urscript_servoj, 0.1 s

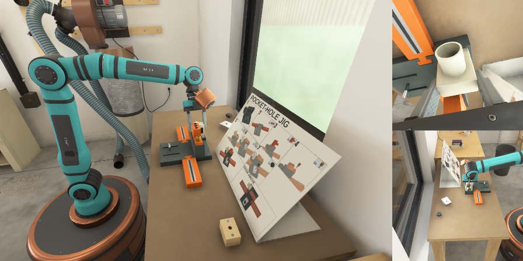R joints -12 2 100 -26 80 97, 677 39 98, 8 -42 -91, 98 17 0, 55. Camera 684 -712 512, -2 86 -50, 100 0 -4
servoj([-0.2173, 0.0334, 1.7469, -0.4460, 1.3935, 1.7009])
rq_move(127)

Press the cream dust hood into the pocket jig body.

servoj([-0.2190, 0.0364, 1.7623, -0.4476, 1.3776, 1.7103])
rq_move(150)
